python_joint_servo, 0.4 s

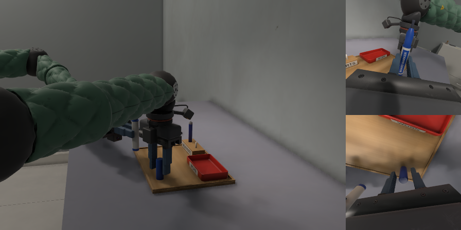R joints 95 36 -96 92 -87 86 28, 850 -136 42, 0 1 -100, 47 -88 -1, 40. L joints 91 42 -106 112 117 18 148, 802 -43 111, 49 -87 0, -87 -49 0, 18. Torso joints 455. Camera 645 -961 411, 27 93 -26, 96 -28 1
right.servo_j([1.651, 0.627, -1.678, 1.607, -1.510, 1.493, 0.481])
right.gripper.move(0.040)
left.servo_j([1.580, 0.738, -1.850, 1.954, 2.047, 0.307, 2.580])
left.gripper.move(0.018)
torso.move(0.455)

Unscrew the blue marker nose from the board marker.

right.servo_j([1.743, 0.643, -1.664, 1.641, -1.438, 1.564, 1.005])
right.gripper.move(0.030)
left.servo_j([1.577, 0.738, -1.849, 1.954, 2.044, 0.307, 2.581])
left.gripper.move(0.000)
torso.move(0.457)
